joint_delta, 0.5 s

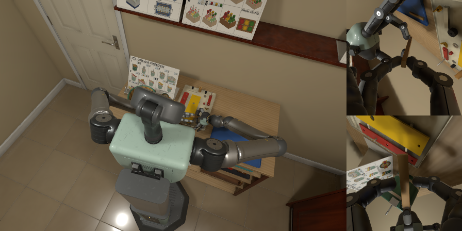R joints 63 65 -99 116 -17 -13 -76, 510 -154 152, 44 56 -70, -81 -9 -58, 23, tips 0 -21 128, 23 100 131, 0 20 131, -23 101 130. L joints 62 37 -113 105 16 -3 16, 481 -91 185, 32 -90 -30, 56 43 -71, 4, tips 0 12 145, 23 -87 141, 0 -10 147, -23 -87 140. Torso joints 922. Base. Camera -242 -132 1327, 52 10 -85, 24 -97 3

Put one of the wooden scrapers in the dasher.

R519546507539467506517499t500500500i500502498m500499499r500501499 L576539471518423552518496t500495498i500500500m500507497r500500500 T499 B500500500
